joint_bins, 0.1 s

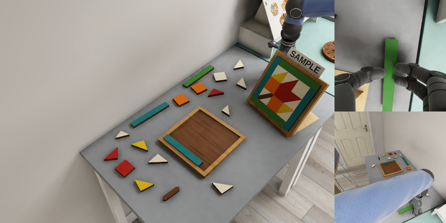R joints 108 67 -127 92 -69 6 -155, 708 -642 17, 1 0 -100, -1 -100 0, 19, tips 0 -22 159, 15 19 160, -15 19 160. Torso joints 715. Base. Camera 203 460 1045, 52 -43 -74, -68 -73 -6

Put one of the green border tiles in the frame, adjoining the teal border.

129 128 129 128 127 129 128 7 128 128 128 128 128 128 128 128 128 128 128 128 128
